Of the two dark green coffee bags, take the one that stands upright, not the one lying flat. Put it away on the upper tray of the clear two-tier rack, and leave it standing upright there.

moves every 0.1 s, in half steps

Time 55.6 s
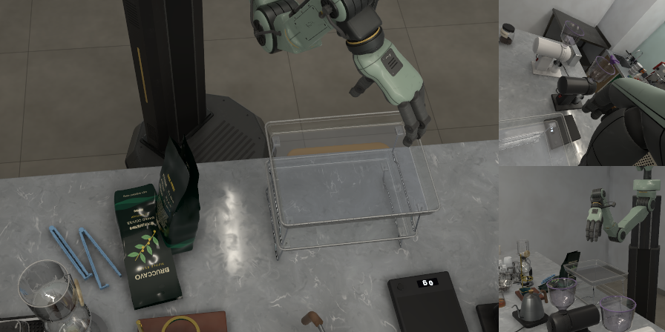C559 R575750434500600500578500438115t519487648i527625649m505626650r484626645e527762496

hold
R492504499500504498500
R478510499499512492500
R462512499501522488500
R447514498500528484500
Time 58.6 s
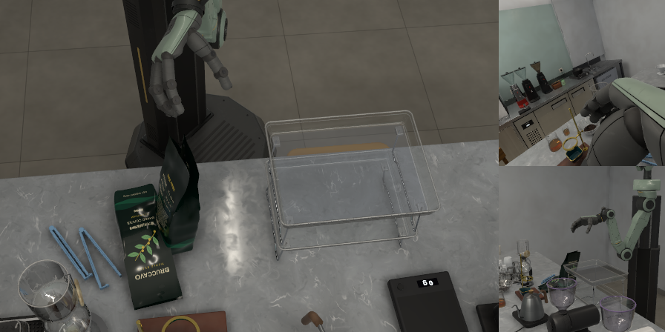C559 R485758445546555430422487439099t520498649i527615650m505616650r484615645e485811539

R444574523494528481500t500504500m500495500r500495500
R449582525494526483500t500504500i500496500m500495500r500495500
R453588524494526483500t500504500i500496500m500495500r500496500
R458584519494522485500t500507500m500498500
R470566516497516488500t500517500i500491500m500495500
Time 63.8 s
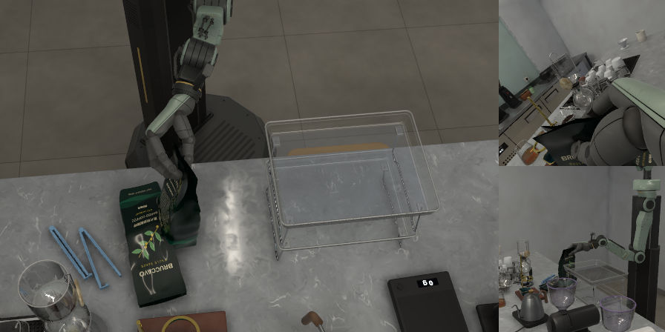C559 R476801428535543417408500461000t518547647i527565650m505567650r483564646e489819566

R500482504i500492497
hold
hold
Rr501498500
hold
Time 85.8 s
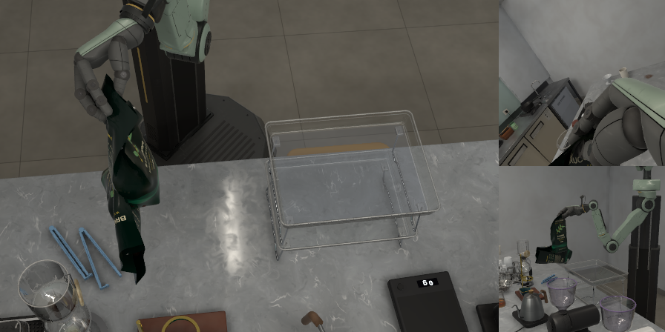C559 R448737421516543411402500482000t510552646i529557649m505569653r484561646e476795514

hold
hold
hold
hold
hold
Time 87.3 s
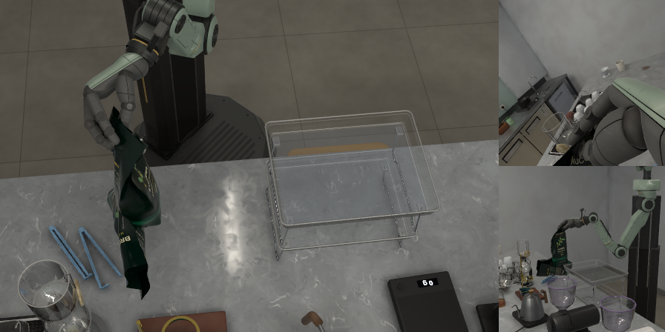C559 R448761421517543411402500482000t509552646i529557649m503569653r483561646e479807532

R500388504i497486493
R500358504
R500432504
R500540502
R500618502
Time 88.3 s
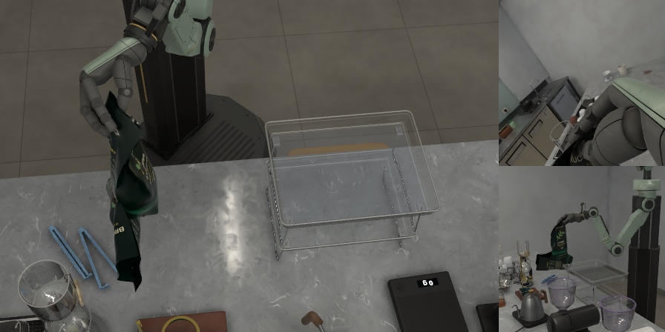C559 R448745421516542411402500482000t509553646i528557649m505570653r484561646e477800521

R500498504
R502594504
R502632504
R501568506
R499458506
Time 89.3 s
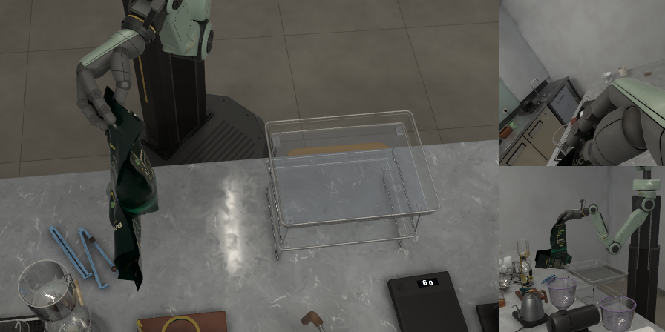C559 R448747421516543411402500482000t510553646i530554648m505570653r484561647e477801522

R502606504
R501504506
R499404504
R499358504
R500414504
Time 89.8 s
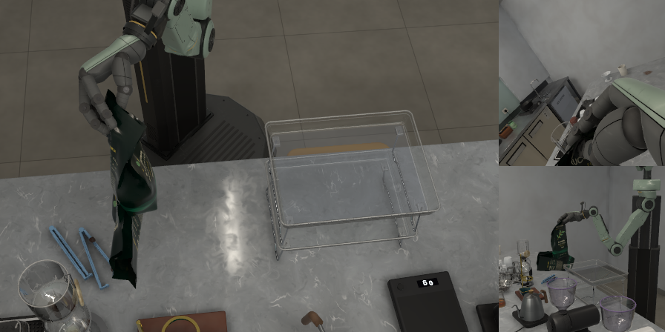C559 R448744421516542411402500482000t509553646i530555648m505570653r484561646e477799520

R502520502
R502608502
R502630504
R501546506
R499438506
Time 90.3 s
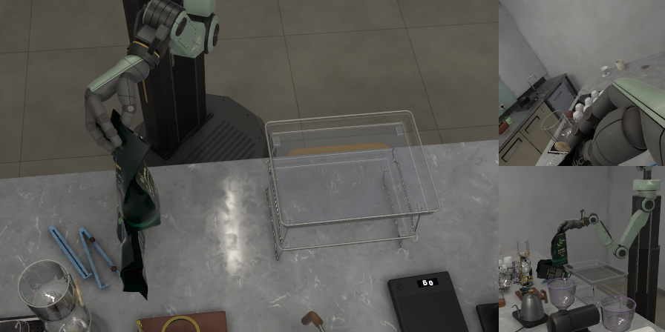C559 R448761421517543411402500482000t509553646i530555648m505570653r483562647e480807532

R499364504
R500370504
R500418502
R500470502
hold
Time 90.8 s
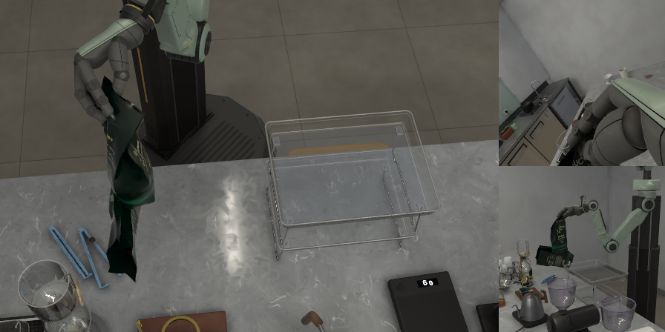C559 R448737421516543411402500482000t509553646i530555648m505570653r483561647e476795514

hold
hold
hold
R500496504
hold
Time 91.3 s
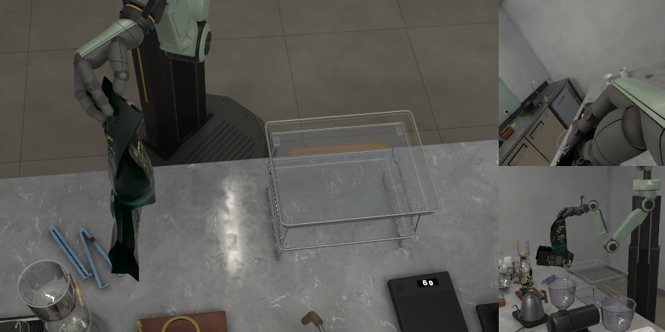C559 R448737421516543411402500482000t509553646i530555648m505570653r484561646e476795514

hold
hold
hold
R496492502500496500500
R492490501500492500500
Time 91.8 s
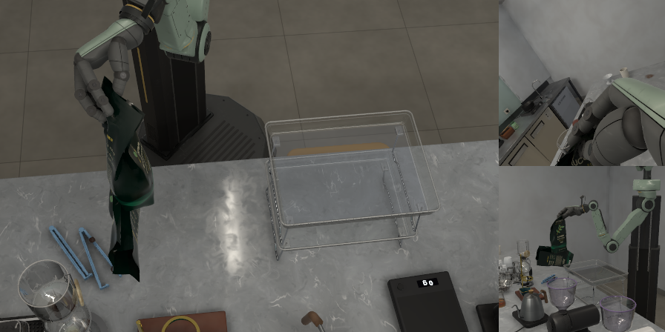C559 R448736421518543411402499480000t509553646i530555648m505570653r484561646e475795514

R490490501500492500500
R490492501500492498500
R490490499498490498500
R490490499498490500500
R490490501500492500500
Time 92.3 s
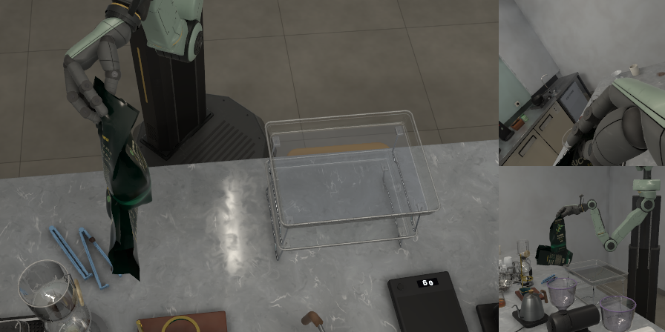C559 R445735420525542413404500472000t509553646i530555649m505570653r484561646e470793514

R490490501500492500500
R490490501500490500500
R492500501500490500500
R496552500
R498608502
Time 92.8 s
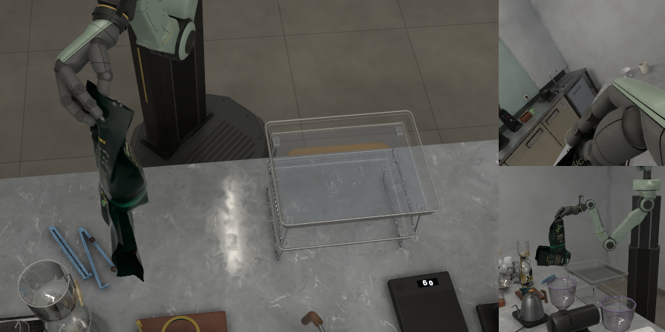C559 R443739419532543415406500465000t509553646i530556649m505570653r484561646e467795517

R500634504
R503578506
R500468504
R499376504
R499362504
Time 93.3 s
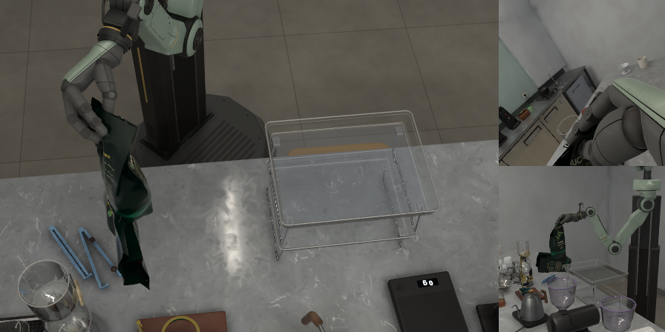C559 R443746419531542415406499465000t509553646i530556649m505570653r484561646e468799522

R500454504
R502564502
R502632504
R502602504
R500492504
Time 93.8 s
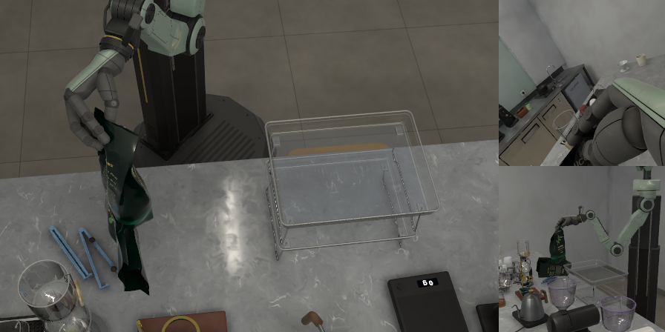C559 R443758419532543415406500465000t509553646i530556649m505570653r483561647e471805530

R499392504
R499354504
R499432504
R500546504
R502624504
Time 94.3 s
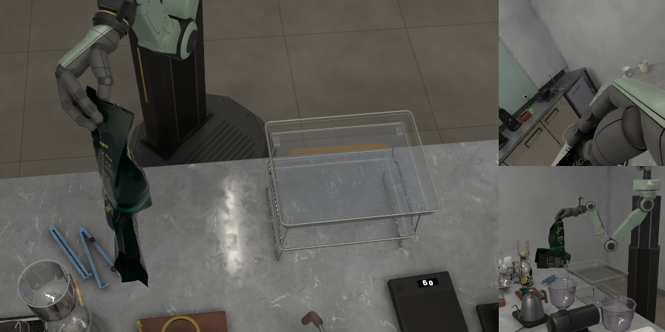C559 R443743419531543415406500465000t509553646i530556649m505570653r484561647e468798520

R502618504
R500514504
R499410504
R499354504498500500500
R500408504
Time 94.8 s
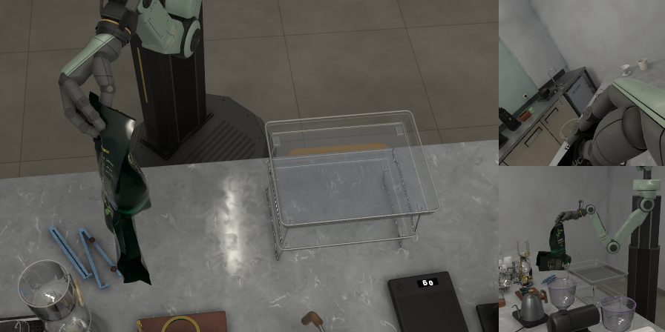C559 R443742419531542415406500465000t509553646i530556649m505570653r484561646e467797519

R500520504
R502610504
R502628504
R500536504
R499426504
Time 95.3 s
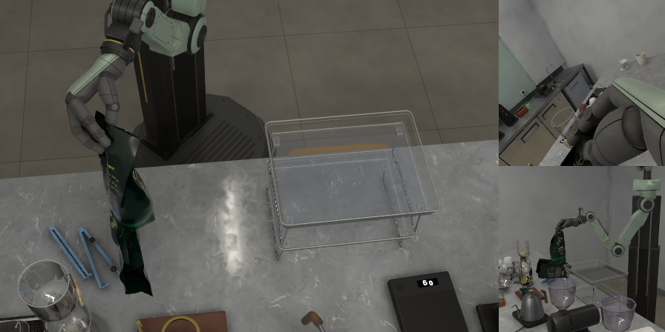C559 R443758419532543415406500465000t509553646i530556649m505570653r483562647e471805530

R499358504
R500374504
R502426504
hold
hold
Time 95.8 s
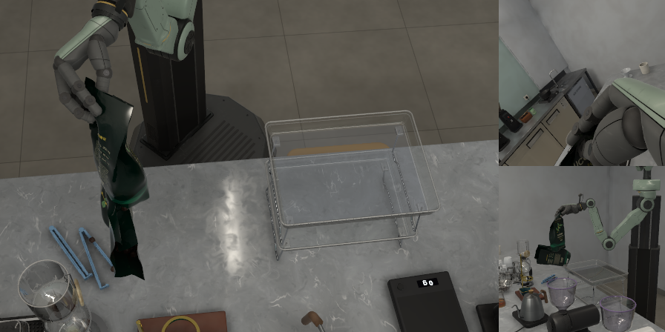C559 R443734419531543415406500465000t509553646i530556649m505570653r484561647e465792514

hold
R499494504
hold
hold
hold
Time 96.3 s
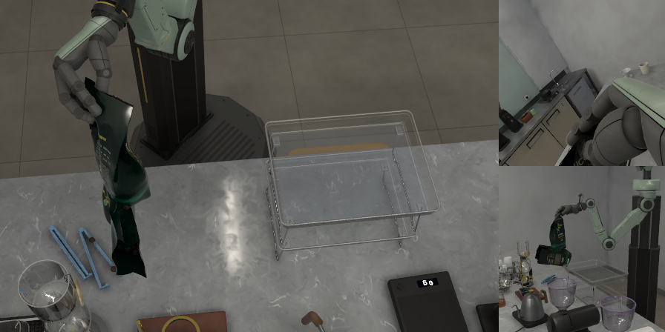C559 R443734419532542415406500465000t509553646i530556649m505570653r484561646e465792514

hold
R500496504
hold
hold
hold
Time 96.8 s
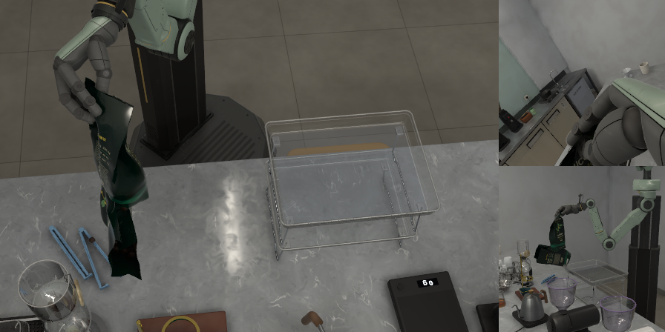C559 R443734419531542415406500465000t509553646i530556649m505570653r484561646e465792514

R500470504
R500450504
R500460504
R500496504
R500552504
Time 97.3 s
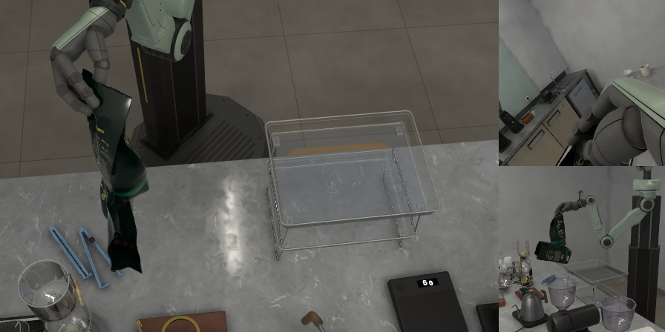C559 R443729419531542415406500465000t509553646i530556649m505570653r484561646e464788511

R500604504
R500630504
R500622504
R500536504
R500426504
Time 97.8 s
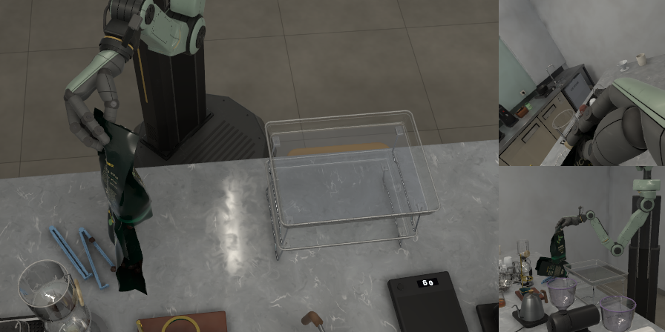C559 R443756419532543415406500465000t509553646i530556649m505570653r483562647e471804529

R500362504
R499362504
R500430504
R500542504
R502620504
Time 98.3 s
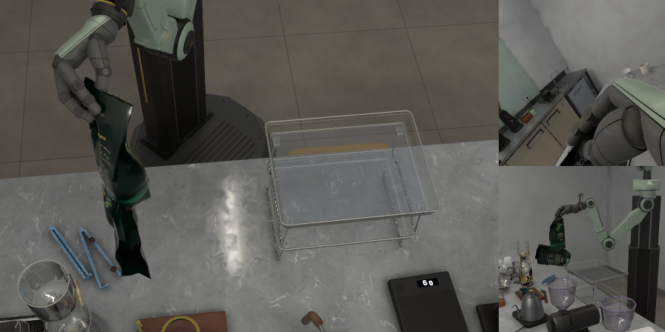C559 R443737419531543415406500465000t509553646i530556649m505570653r484561647e466794516

R502634504
R500576504
R499470504
R499382504
R499358504
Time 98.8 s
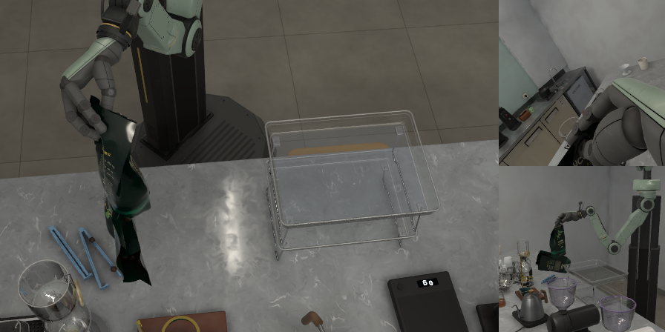C559 R443744419531542415406499465000t509553646i530556649m505570653r484561646e468798521

R500394504
R502496504
R502594504
R500634502
R500612504
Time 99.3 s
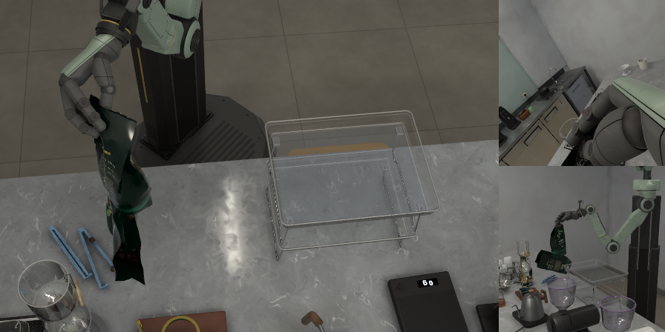C559 R443749419532543415406499465000t509553646i530556649m505570653r484561646e469801524

R501516506
R500410504
R498358502
R500368504
R500454504
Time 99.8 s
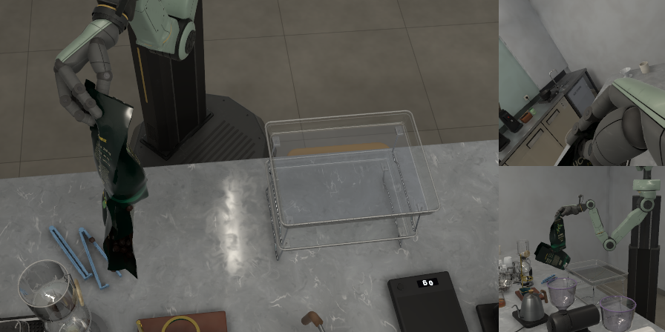C559 R443732419531542415406499465000t509553646i530556649m505570653r484561646e465791513

R500564504
R500628504
R500632504
R501558506
R500446504
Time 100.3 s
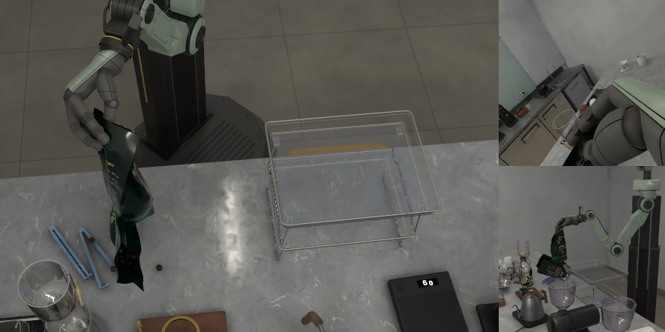C559 R443756419532543415406500465000t509553646i530556649m505570653r484561646e471804529

R500368504
R500360504
R500414504
R500520504
R500606502
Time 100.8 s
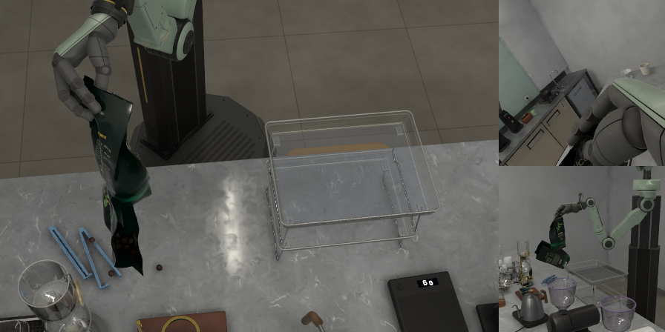C559 R443735419531543415406500465000t509553646i530556649m505570653r484561646e466793515

R500634502
R501596506
R501492506
R500394504
R500356504
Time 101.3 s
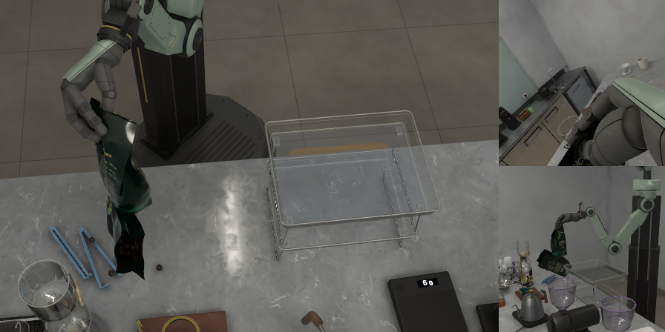C559 R443745419531542415406499465000t509553646i530556649m505570653r484560646e468799522

R500370504
R500416504
R500470504
hold
hold
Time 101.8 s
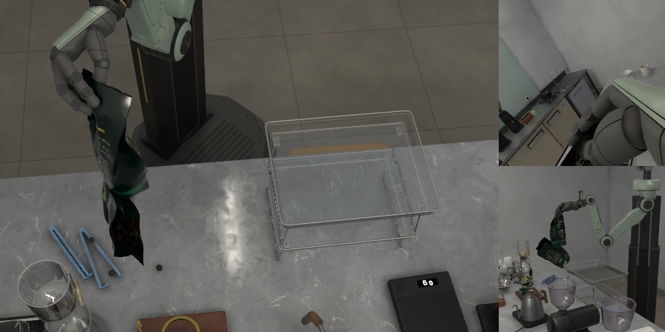C559 R443728419531543415406500465000t509553646i530556649m505570653r484561646e464788510

hold
hold
hold
hold
hold
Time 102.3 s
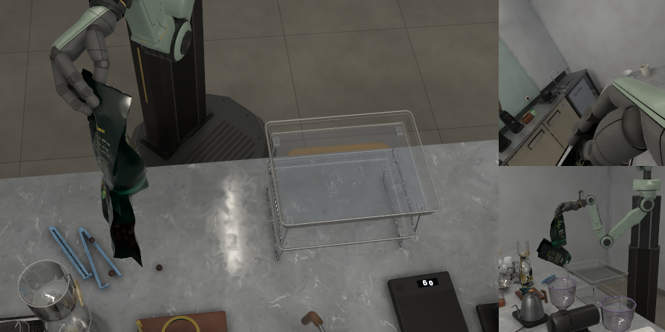C559 R443728419531542415406500465000t509553646i530556649m505570653r484561646e464788510

hold
hold
R500480504
R500468504
R500474504
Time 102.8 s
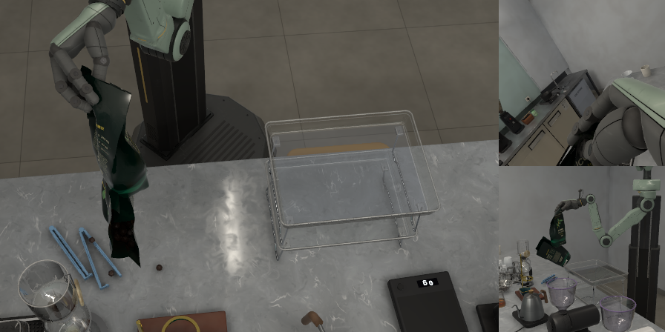C559 R443725419531542415406499465000t509554646i530556649m505570653r484561646e463786508

R500498504
R500552504
R500604502
R500626502
R500622504
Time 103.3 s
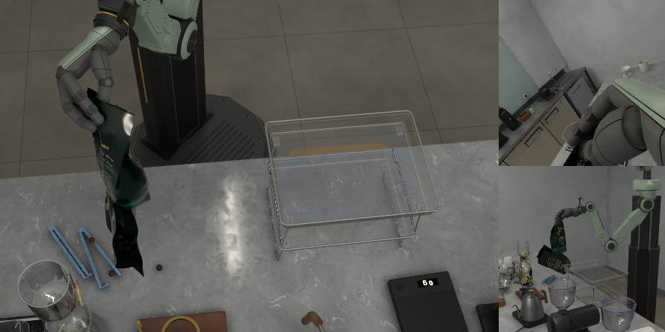C559 R443744419532543415406499465000t509554646i530556649m505570653r484561646e468798521

R501546506
R501438506
R500366504
R499362504
R499414504
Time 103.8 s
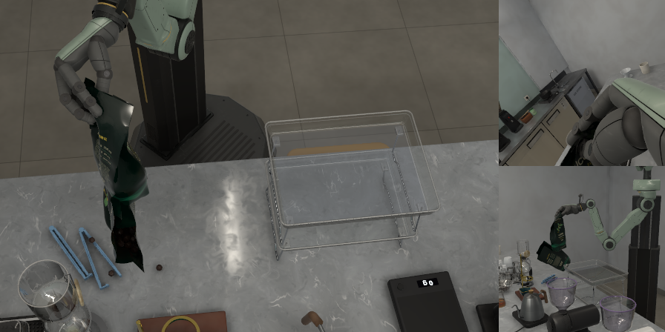C559 R443731419531542415406500465000t509554646i530556649m505570653r484561646e465790512

R500518504
R502604502
R502630502
R502602504
R501504506
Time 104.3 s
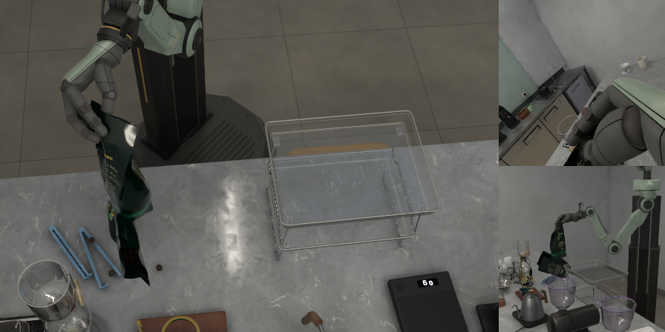C559 R443752419532543415406500465000t509554646i530556649m505570653r484561647e470802526

R499404506
R499360504
R499370504
R500454504
R500562504
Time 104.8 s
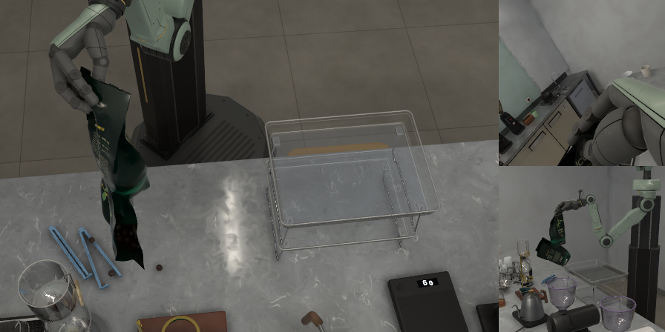C559 R443728419531542415406499465000t509554645i530556649m505570653r484561646e464788510

R502626502
R502630504
R501566506
R500460504
R499378504
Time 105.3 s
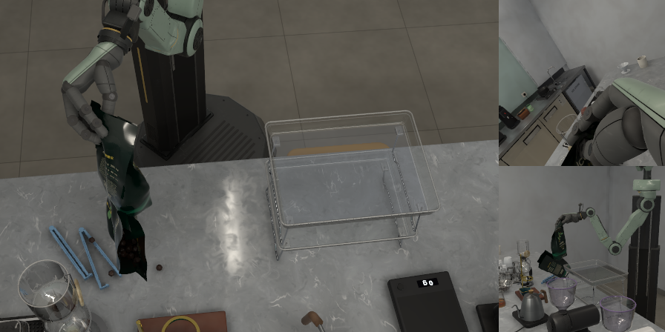C559 R443747419532542415406499465000t509554645i530556649m505570653r484561647e469800523

R500360504
R500396504
R500496504
R500592504
R500630504
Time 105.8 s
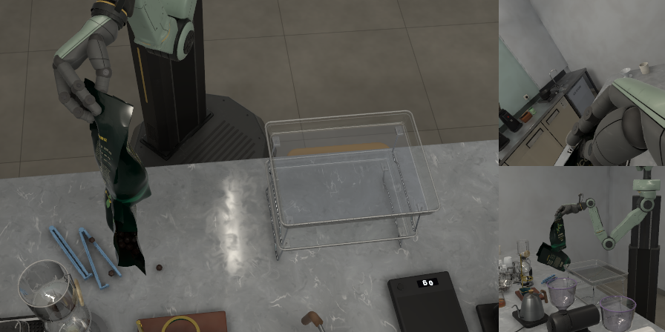C559 R443738419532543415406500465000t509554645i530556649m505570653r483561647e466794516

R500616504
R500528504
R500420504
R500362504
R500364504
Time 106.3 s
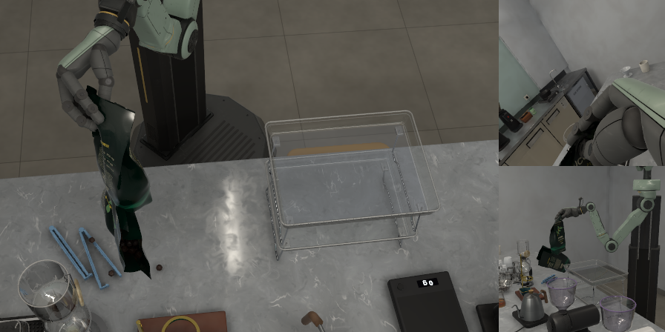C559 R443737419531542415406499465000t509554645i530556649m505570653r484561647e466794516

R500400504
R500452504
R500490504
hold
hold
